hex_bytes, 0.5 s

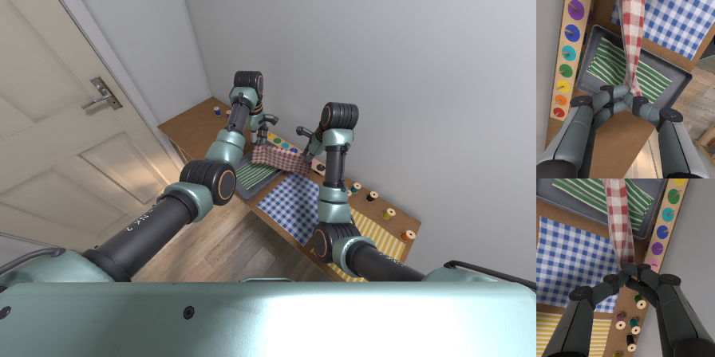R 147 515 444, -14 95 27, 39 -20 90, 0, tips 0 -5 143, 12 4 144, -12 6 144. L -32 514 521, 10 99 0, -39 4 -92, 0, tips 0 5 142, 12 -5 144, -12 -4 144. Base. Head 0 56. Camera 696, 0 83 56, 100 0 0

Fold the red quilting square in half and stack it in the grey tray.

8C58CA8537BE82A67DFFF8008008008008008008008008007408317EF80E7D66A9FFF800800800800800800800800800800800800800800
